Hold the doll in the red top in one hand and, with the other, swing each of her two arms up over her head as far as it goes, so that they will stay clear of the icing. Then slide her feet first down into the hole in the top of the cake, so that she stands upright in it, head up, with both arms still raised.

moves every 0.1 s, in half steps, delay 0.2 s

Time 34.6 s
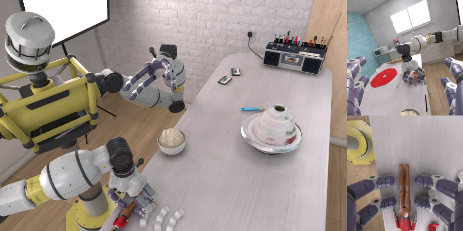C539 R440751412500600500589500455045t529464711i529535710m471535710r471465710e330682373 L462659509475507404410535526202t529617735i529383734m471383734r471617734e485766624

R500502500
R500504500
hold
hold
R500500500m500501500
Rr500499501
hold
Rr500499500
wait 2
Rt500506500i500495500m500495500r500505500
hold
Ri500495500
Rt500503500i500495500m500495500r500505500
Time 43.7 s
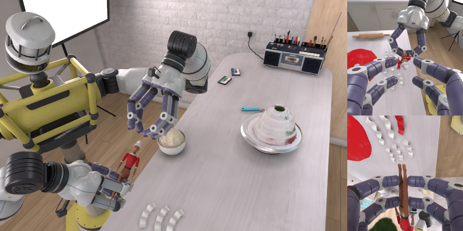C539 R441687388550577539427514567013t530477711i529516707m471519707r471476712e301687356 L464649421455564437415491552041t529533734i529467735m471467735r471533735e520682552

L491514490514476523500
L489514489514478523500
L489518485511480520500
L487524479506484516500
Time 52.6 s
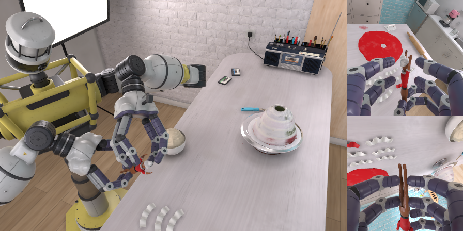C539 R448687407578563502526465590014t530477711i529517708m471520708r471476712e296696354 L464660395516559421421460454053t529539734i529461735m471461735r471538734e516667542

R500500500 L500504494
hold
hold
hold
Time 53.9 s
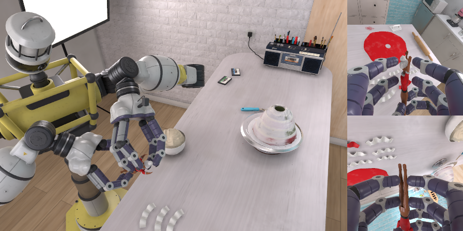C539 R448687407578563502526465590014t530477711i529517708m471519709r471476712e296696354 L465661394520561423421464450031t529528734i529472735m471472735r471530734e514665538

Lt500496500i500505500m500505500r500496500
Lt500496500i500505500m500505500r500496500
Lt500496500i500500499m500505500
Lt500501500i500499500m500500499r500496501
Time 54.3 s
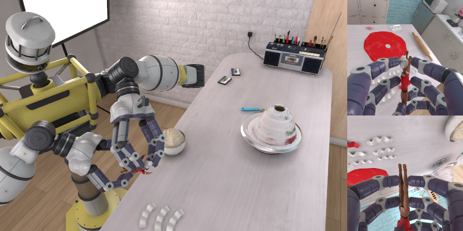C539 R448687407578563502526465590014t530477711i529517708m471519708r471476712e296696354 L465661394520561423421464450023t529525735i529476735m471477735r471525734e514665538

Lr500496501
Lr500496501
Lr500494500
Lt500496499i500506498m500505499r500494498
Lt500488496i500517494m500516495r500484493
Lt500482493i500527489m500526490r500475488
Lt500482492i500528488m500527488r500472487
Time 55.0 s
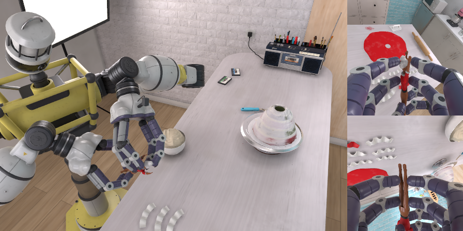C539 R448687407578563502526465590014t530477711i529517708m471519708r471476712e296696354 L465661394520561423421463450022t529523734i529476734m471477734r471521735e514665538

hold
Lt500483493
Lm500526489
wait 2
Rt500507495i501494499m501492497r501511495
Rt500500499i500499500m500499500r500501500
Rt500498500i500502500m500502500r500498500
Rt500496499i500504500m500504500r500496499
Rt500490501i500513500m500511500r500491499
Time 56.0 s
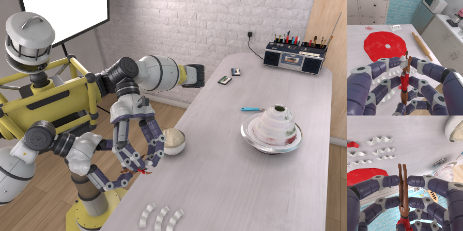C539 R448687407578563502526465590016t530475711i529517709m471520709r471474712e296696354 L465661394520561423421464450020t530522733i529477734m471478734r471520734e514665538

Rt500487501i500521501m500518502r500486502
Rt500491500i500516501m500513501r500491499
Ri500508502m500507501r500496499
Rr500501498
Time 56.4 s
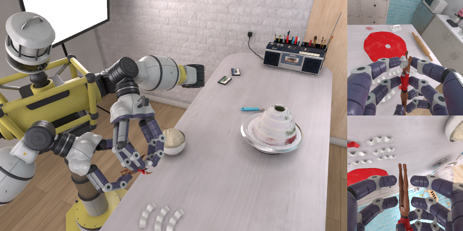C539 R448687407578563502526466590042t530464712i529533709m471533710r471464713e296696354 L465661394520561423421464450020t530522733i529477734m471478734r471520734e514665538

hold
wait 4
R497498501
R494494500
R485488500
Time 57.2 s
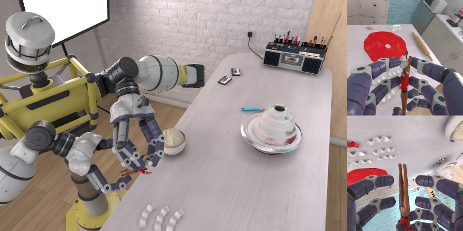C539 R448687407578563502526466590048t530463711i529537711m471537710r471463711e296696354 L465661394520561423421464450020t530522733i529477734m471478734r471520734e514665538

R474480500
R465472500 L501494509
R457464499 L502484527
R446456499 L517480546
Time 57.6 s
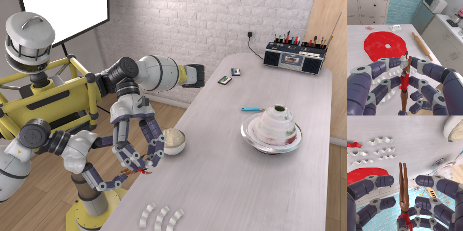C539 R443683407578563502526465590048t530463711i529537711m471537710r471463711e293694353 L465661394520561423421464450020t530522733i529477734m471478734r471520734e514665539

R435448499 L544484560
R438448498 L570490566500500500500
R448458500 L583494565499500497500e523516594
R466472499 L594492561496498494500
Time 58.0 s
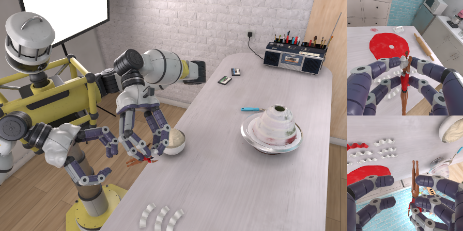C539 R430672406578562502526465590048t530463711i529537711m471537710r471463711e285689350 L473657406521560423421464451020t530522733i529477734m471478734r471520734e518666551

R485486500 L595488558493498491500
L597486552492498488500
L596484549492498488500
L594480550492498488500
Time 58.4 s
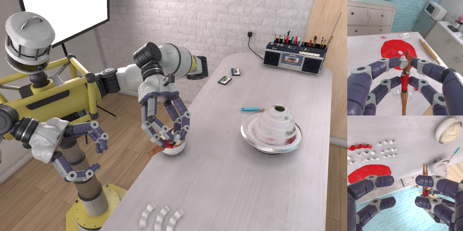C539 R425668406578563502526465590048t530463711i529537711m471537710r471463711e282686350 L496654420526554420418468452020t530522733i529477734m471478734r471520734e522672573

L595480553491496485500e499520589
L594480550489496485500e495516589
L594480550489496485500e492516592
R500500500 L590480553490496487500e489518587
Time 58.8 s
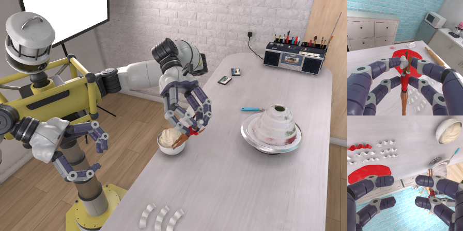C539 R425668406578563502526465590048t530463711i529537711m471537710r471463711e283686350 L515650430531546417416473453020t530522733i529477734m471478734r471520734e522676592

L590480553491496485500
L590480553491496485500
L592482554491496485500
L591478558489496485500
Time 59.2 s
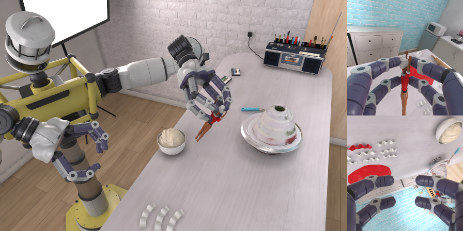C539 R425669406578563502526465590048t530463711i529537711m471537710r471463711e283686350 L538644443538535415414479453020t530522733i529477734m471478734r471520734e519680610

L589478557489496485500
L589478557489496485500
R500500500 L591482558491494485500
L590480560491494485500
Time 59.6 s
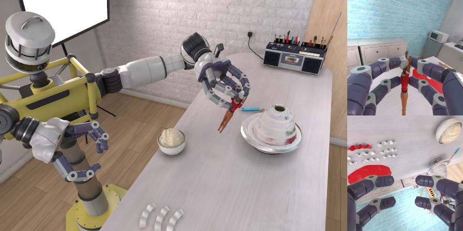C539 R425668406578563502526465590048t530463711i529537711m471537710r471463711e282686350 L558639455543525413413486453020t530522733i529477734m471478734r471520734e514683625

L587478561491494485500
L586478563491494485500
L588480563489494485500
L585482560490494487500
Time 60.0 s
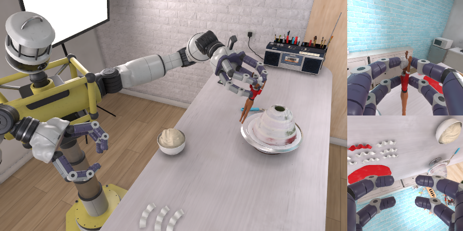C539 R425668406578563502526465590048t530463711i529537711m471537710r471463711e283686350 L578634469548514413413493451020t530522733i529477734m471478734r471520734e509684636

L583480561491494485500
L579482559493494486500
L574488557494494489500
L566492550494494493500
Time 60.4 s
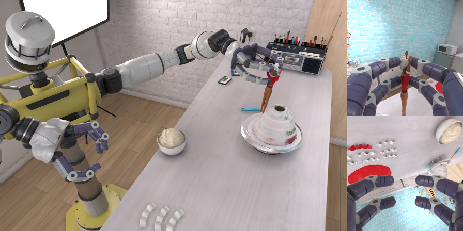C539 R425668406578563502526465590048t530463711i529537711m471537710r471463711e283686350 L596629482551504414414499449020t530522733i529477734m471478734r471520734e505683644

L556496541495494496500
L546498535497496497500
L534500527
L525502519
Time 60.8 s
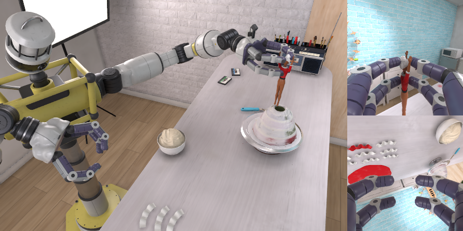C539 R425668406578563502526465590048t530463711i529537711m471537710r471463711e283686350 L606628490553500415415500447020t530522733i529477734m471478734r471520734e503683647

L516502513
L510502507
L503500503
L500500500500498500500
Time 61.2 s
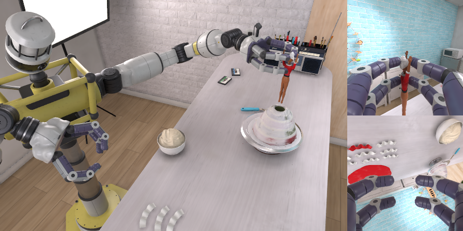C539 R425668406578563502526466590048t530463711i529537711m471537710r471463711e283686350 L611629493553500415415500447020t530522733i529477734m471478734r471520734e503683648

hold
hold
L502504501
L503510499
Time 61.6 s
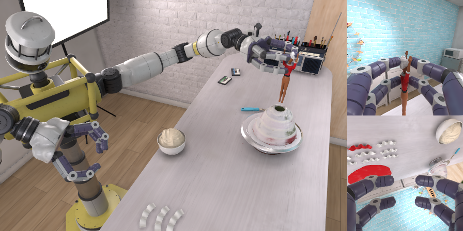C539 R425668406578563502526466590048t530463711i529537711m471537710r471463711e283686350 L611629493554500416416500446020t530522733i529477734m471478734r471520734e502683648

L504520500
L506528500
L507532503
L506534502499500502500
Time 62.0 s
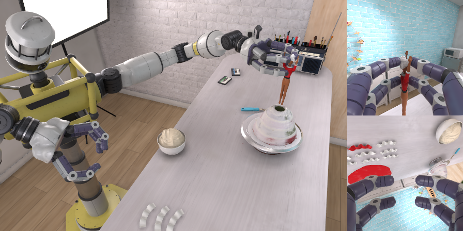C539 R425668406578563502526465590048t530463711i529537711m471537710r471463711e283686350 L612633493554500416416500446020t530522733i529477734m471478734r471520734e502683649

L502534501
L500536500
L500538500e495504511
L500540500e495506511
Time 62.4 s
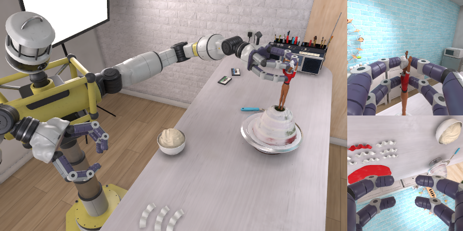C539 R425668406578563502526465590048t530463711i529537711m471537710r471463711e283686350 L612642493554500416416499446020t530522733i529477734m471478734r471520734e500683652

R500500500 L500542500e493504510
L500544500
L500548500
L500548500
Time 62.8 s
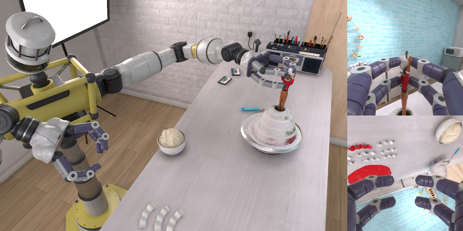C539 R425668406578563502526465590048t530463711i529537711m471537710r471463711e283686350 L612650493554500416416499446020t530522733i529477734m471478734r471520734e498683654

L500548500
L500548500
L500548500
L500548500502502501500
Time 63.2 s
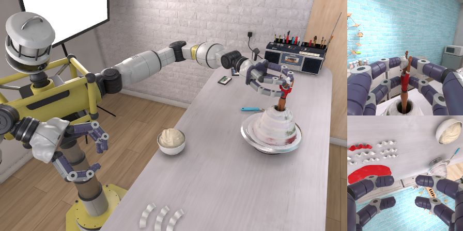C539 R425668406578563502526465590048t530463711i529537711m471537710r471463711e283686350 L612661493554499416416499446020t530522733i529477734m471478734r471520734e497683656

L500544500
L500540500
L498532499
L500524500
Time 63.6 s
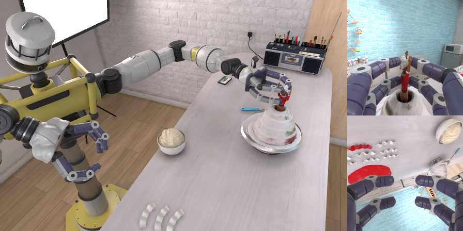C539 R425668406578563502526465590048t530463711i529537711m471537710r471463711e283686350 L612671493553500415415499447020t530522733i529477734m471478734r471520734e496683657

L500516500
L500512500
L500508500i500526489m500527488r500473488
hold
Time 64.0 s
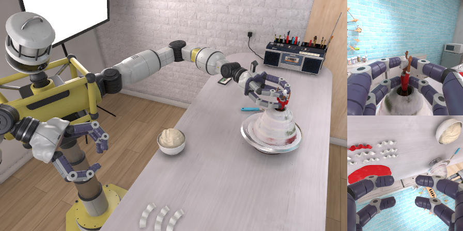C539 R425668406578563502526465590048t530463711i529537711m471537710r471463711e283686350 L612675493553500415415499447020t530522733i529477734m471478734r471520734e496684657

hold
L502502501t500487495i500520493m500520492r500480492
L502500501t500496499i500507498m500507498r500493498
L500500500t500501500i500499500m500499500r500501500
Lt500503500i500497500m500497500r500503500
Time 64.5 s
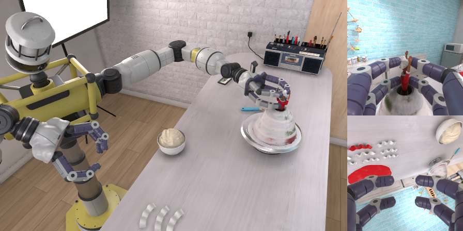C539 R425668406578563502526466590048t530463711i529537711m471537710r471463711e283686350 L612675493553500415415500447020t530522734i529477734m471478734r471520735e496684657

Lt500504500i500495500m500495500r500504500
Lt500516500i500485500m500484500r500519499
Lt500514500r500517499
Lt500509500i500491500m500490500r500512499
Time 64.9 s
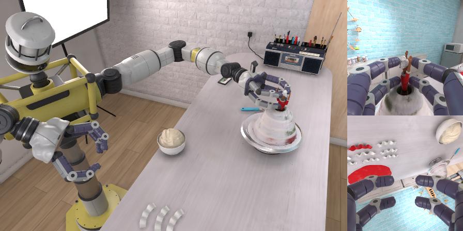C539 R425668406578563502526466590048t530463711i529537711m471537710r471463711e283686350 L612675493553500415415499447028t530527734i529473734m471474734r471524735e496684657

Lr500503500
hold
L498500504
L494498508
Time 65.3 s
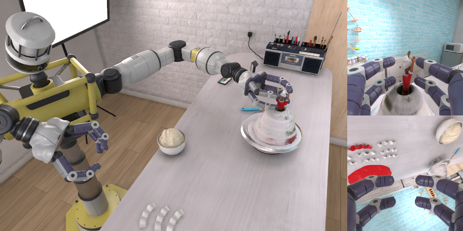C539 R425668406578563502526466590048t530463711i529537711m471537710r471463711e283686350 L612675493553500415415499447052t530539734i529461734m471462734r471539734e496684657

L489496517
L484496523
L478494532
L475494539
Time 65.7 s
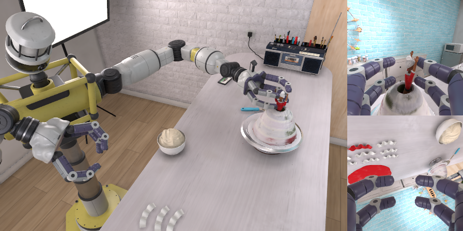C539 R425668406578563502526465590048t530463711i529537711m471537710r471463711e283686350 L611674496553500415415499447052t530539734i529461734m471462734r471539734e493683661

L466490549500500500500
L463484556
L458478558
L457470560
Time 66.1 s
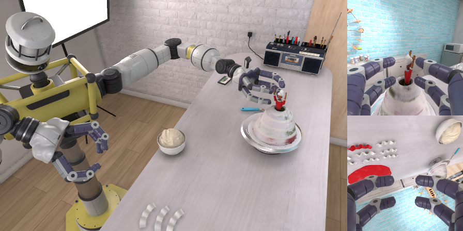C539 R425668406578563502525465590048t530463711i529537711m471537710r471463711e283686350 L605673506554500416416499446052t530539734i529461734m471462734r471539734e484682670

L461466557e454528541
L465460552e459530535
L471464544e468520525
L476468536e474516520
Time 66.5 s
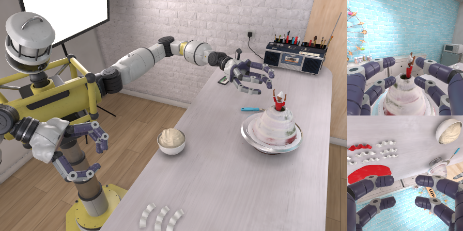C539 R425668406578563502526465590048t530463711i529537711m471537710r471463711e282686350 L596666520554500416416499446052t530539734i529461734m471462734r471539734e473685680

L483480521e485512511
L491488511e494510504
Le497508503
L499496502
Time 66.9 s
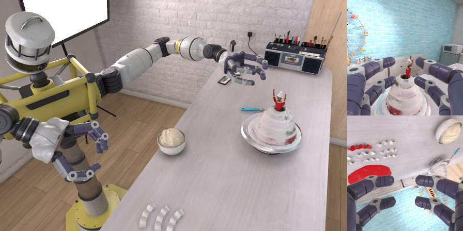C539 R425668406578563502526465590048t530463711i529537711m471537710r471463711e283686350 L591661527554501416416499446052t530539734i529461734m471462734r471539734e469686683

hold
hold
hold
hold
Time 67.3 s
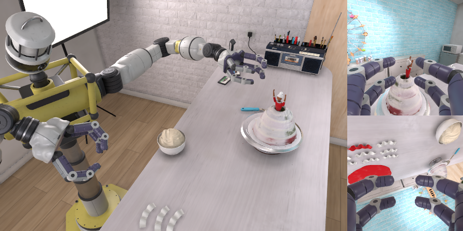C539 R425668406578563502526465590048t530463711i529537711m471537710r471463711e283686350 L591660527554500416416499446052t530539734i529461734m471462734r471539734e469686683

hold
hold
hold
hold
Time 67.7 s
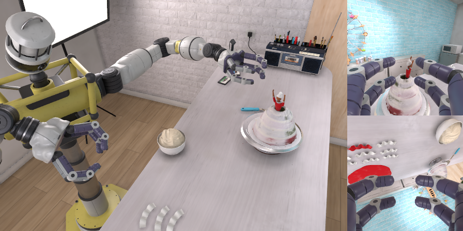C539 R425668406578563502526466590048t530463711i529537711m471537710r471463711e283686350 L591660527554500416416499446052t530539734i529461734m471462734r471539734e469687683

hold
hold
hold
hold
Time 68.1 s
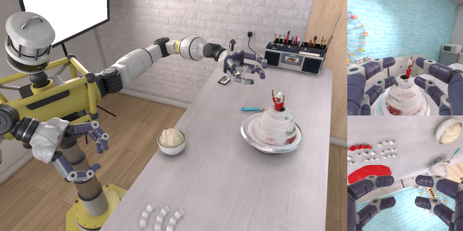C539 R425668406578563502526466590048t530463711i529537711m471537710r471463711e283686350 L591660527554500416416499446052t530539734i529461734m471462734r471539734e469687683

hold
hold
hold
hold
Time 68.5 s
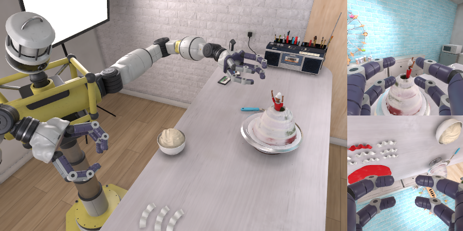C539 R425668406578563502526466590048t530463711i529537711m471537710r471463711e283686350 L591660527554500416416499446052t530539734i529461734m471462734r471539734e469687683

hold
hold
hold
hold
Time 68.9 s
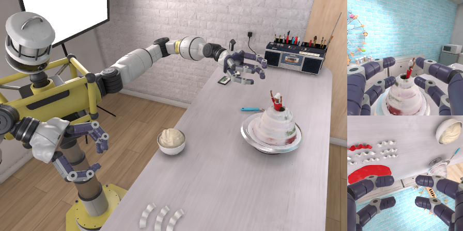C539 R425668406578563502526466590048t530463711i529537711m471537710r471463711e283686350 L591660527554500416416499446052t530539734i529461734m471462734r471539734e469687683

done
